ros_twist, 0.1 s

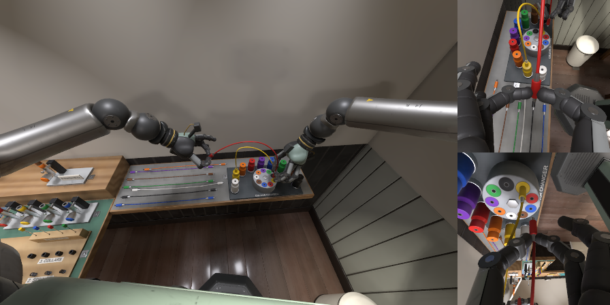R 532 -154 1003, -17 48 -86, -94 -33 1, 1, tips 0 -10 146, 23 41 146, 0 9 147, -23 42 147. L 513 106 1086, 19 -70 -69, -98 -21 -5, 4, tips 0 13 129, 23 -78 145, 0 -9 130, -23 -78 145. Base. Camera 136 7 1513, 69 6 -72, 8 -100 0

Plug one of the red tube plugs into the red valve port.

right_twist: {linear: {x: -0.001, y: 0.004, z: -0.082}, angular: {x: 0.00, y: 0.00, z: 0.00}}
right_gripper: {position: 0.000}
right_thumb: {thumb_x: 0.000, thumb_y: 0.000, thumb_z: 0.000}
right_index: {index_x: 0.000, index_y: 0.000, index_z: 0.000}
right_middle: {middle_x: 0.000, middle_y: 0.000, middle_z: 0.000}
right_ring: {ring_x: 0.000, ring_y: 0.000, ring_z: 0.000}
left_twist: {linear: {x: -0.010, y: -0.020, z: -0.093}, angular: {x: -0.25, y: -0.07, z: 0.00}}
left_gripper: {position: 0.000}
left_thumb: {thumb_x: 0.000, thumb_y: 0.000, thumb_z: 0.000}
left_index: {index_x: 0.000, index_y: 0.000, index_z: 0.000}
left_middle: {middle_x: 0.000, middle_y: 0.000, middle_z: 0.000}
left_ring: {ring_x: 0.000, ring_y: 0.000, ring_z: 0.000}
cmd_vel: {linear: {x: 0.000, y: 0.000}, angular: {z: 0.00}}
